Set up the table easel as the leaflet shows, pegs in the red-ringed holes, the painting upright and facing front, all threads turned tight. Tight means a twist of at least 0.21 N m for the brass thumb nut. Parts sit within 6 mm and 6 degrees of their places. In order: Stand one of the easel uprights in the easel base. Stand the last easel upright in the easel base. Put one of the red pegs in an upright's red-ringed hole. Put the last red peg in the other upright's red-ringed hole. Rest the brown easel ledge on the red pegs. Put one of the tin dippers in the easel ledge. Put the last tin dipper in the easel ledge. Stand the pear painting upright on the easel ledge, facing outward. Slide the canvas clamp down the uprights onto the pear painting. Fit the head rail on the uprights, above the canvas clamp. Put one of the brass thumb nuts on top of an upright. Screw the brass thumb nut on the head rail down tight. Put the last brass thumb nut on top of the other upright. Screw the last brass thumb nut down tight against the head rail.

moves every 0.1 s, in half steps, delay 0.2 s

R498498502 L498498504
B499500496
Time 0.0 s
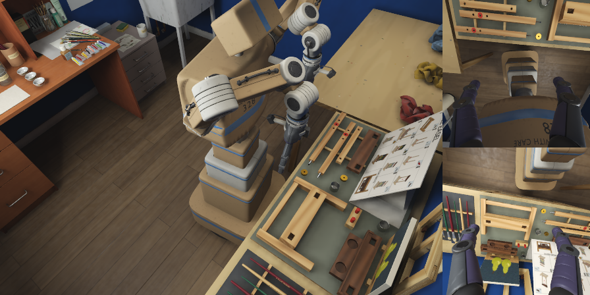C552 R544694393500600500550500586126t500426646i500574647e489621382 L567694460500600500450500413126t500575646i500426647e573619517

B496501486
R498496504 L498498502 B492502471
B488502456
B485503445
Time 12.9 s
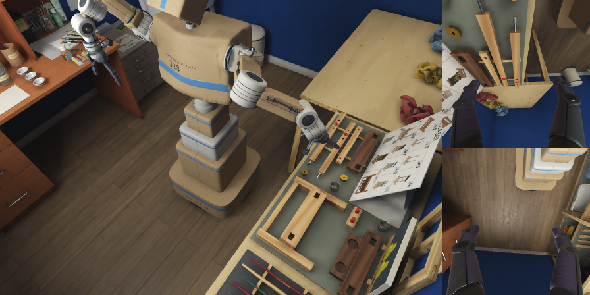C552 R369694500500600500583500444126t500426646i500574647e360621556 L586738441534582546420500560126t500575646i500426647e512653426

L537530549506500499500t500488500i500512500
L544538560t500489500i500511500
L547544568500498500500t500493500i500511500
L545548568496498500500t500494500i500511500e558534494
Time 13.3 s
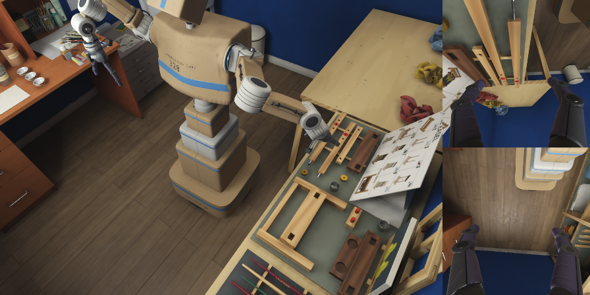C552 R369694500500600500583500444126t500426646i500574647e360621557 L592744450535580549420498560108t500562646i500438647e518659423

L538548561494500501500t500495500i500511500e554532497
L529544547t500494500i500511500e542530498
L519532530498502500500t500493500i500511500e528524499
L512520519498502500500t500493500i500511500
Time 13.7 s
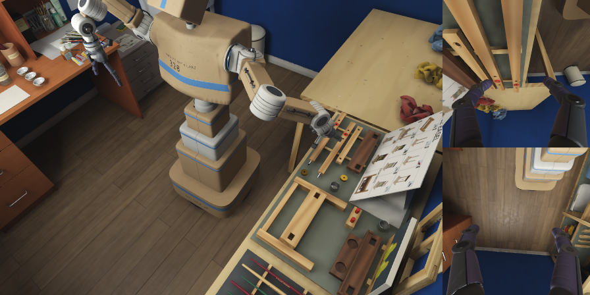C552 R369694501500600500583500444126t500426646i500574647e360621557 L601755461534582547420499560088t500555646i500451647e529666422

L505508510t500492500i500511500
Lt500492500i500512500
Lt500492500i500512500
Lt500492500i500512500
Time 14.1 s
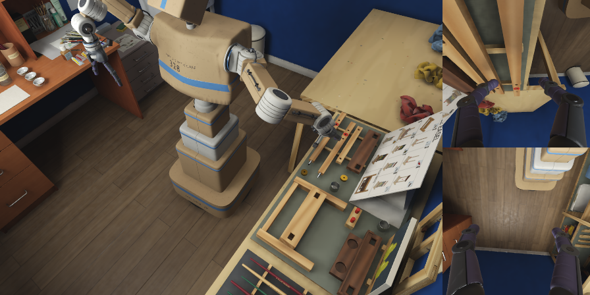C552 R369694500500600500583500444126t500426646i500574647e360621556 L602758464534582546420500560069t500547646i500462647e532669423

Lt500490500i500506500
Lt500488500i500506500
Lt500488500
Lt500497499i500507498
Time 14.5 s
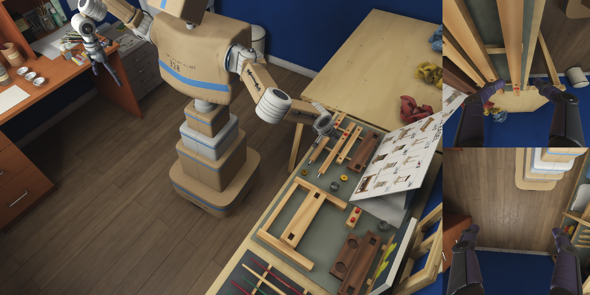C552 R369694500500600500583500444126t500426646i500574647e360621556 L602758464534582546420500560047t500536647i500473647e532669423

Lt500487496i500522492
Lt500494498i500507498
L500498500t500485496i500516494
Lt500502502i500488504
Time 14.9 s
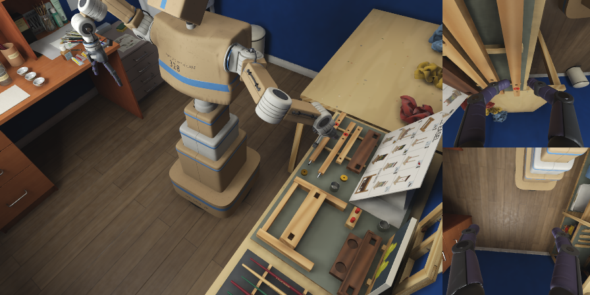C552 R369694500500600500583500444126t500426646i500574647e360621556 L602758464534582546420500560017t500522644i500488643e532669423

hold
L498498502
hold
hold
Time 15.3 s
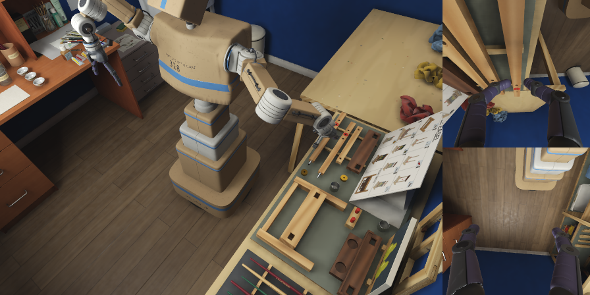C552 R369694500500600500583500444126t500426646i500574647e360621556 L602758463534582546420500560026t500522646i500480646e532669423

L507512511
L514526521
L516532523
L514528521
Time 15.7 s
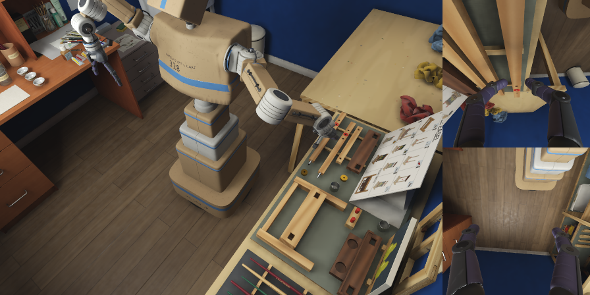C552 R368694501500600500583500444126t500426646i500574647e360621556 L603761465534582546420499560030t500524646i500477646e534671423

L512524517500502498500
L510518515t500495500i500505500
L505510510
Lt500495500
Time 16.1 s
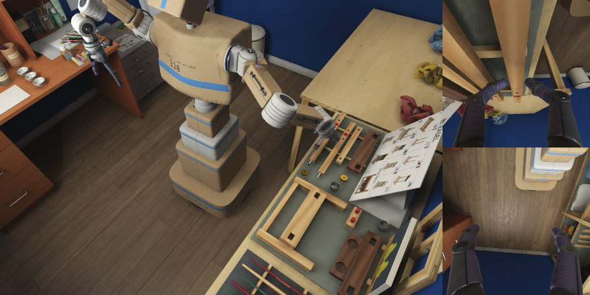C552 R369694501500600500583500444126t500426646i500574647e360621556 L606766468535582546421500561029t500523646i500477647e538676423

Lt500495500i500505500
Lt500499500i500502500
Lt500488495i500519492
Lt500476488i500536480
Lt500468481i500545469
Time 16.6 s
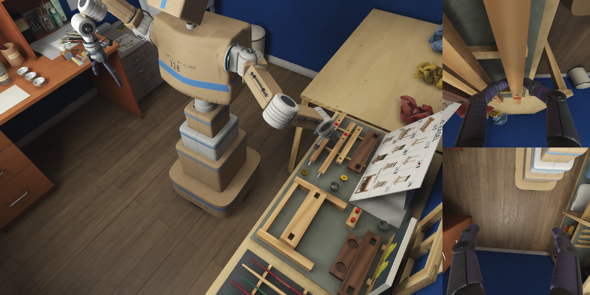C552 R369694501500600500583500444126t500426646i500574647e360621556 L606767469535582546421500561021t500519646i500481647e538676423

Lt500469482i500544471
L500492504t500469482
L498476504t500470483
L498458498498498500500
